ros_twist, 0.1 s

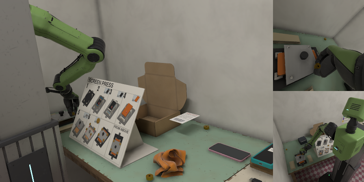R 255 -463 52, -1 1 -100, 55 -84 -1, 19, tips 16 31 125, 24 65 125, 6 64 125, -10 41 64. Base. Camera -1016 350 528, 67 -70 -26, -74 -66 -10

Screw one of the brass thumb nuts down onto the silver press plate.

twist: {linear: {x: 0.009, y: -0.005, z: 0.000}, angular: {x: -0.11, y: -0.07, z: -2.09}}
gripper: {position: 0.003}
thumb: {thumb_x: -0.009, thumb_y: -0.004, thumb_z: 0.000}
index: {index_x: 0.000, index_y: 0.000, index_z: 0.000}
middle: {middle_x: 0.010, middle_y: 0.008, middle_z: 0.006}
ring: {ring_x: 0.000, ring_y: 0.000, ring_z: 0.000}
cmd_vel: {linear: {x: 0.000, y: 0.000}, angular: {z: 0.00}}
